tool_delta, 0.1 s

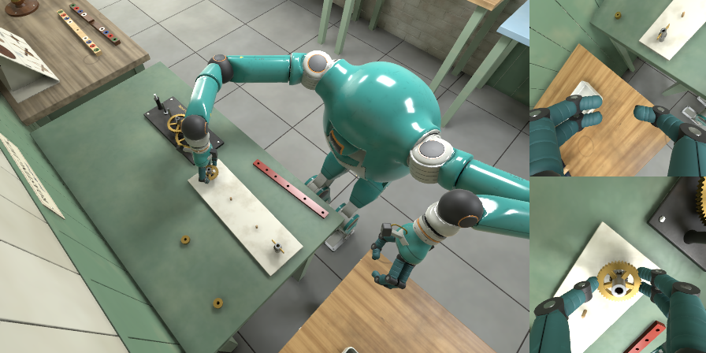R -197 900 550, 1 100 0, 14 0 99, 51, tips 0 -34 145, 12 34 147, -12 35 146. L 255 725 179, -47 84 -26, 12 35 93, 38, tips 0 28 130, 12 -27 130, -12 -27 130. Base. Camera 956, 0 86 51, 100 0 0

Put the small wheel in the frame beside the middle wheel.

R500501463500500501485t500513497i500490498m500489498 L500500500500500500501t500500500i500500500m500500500 B500500500
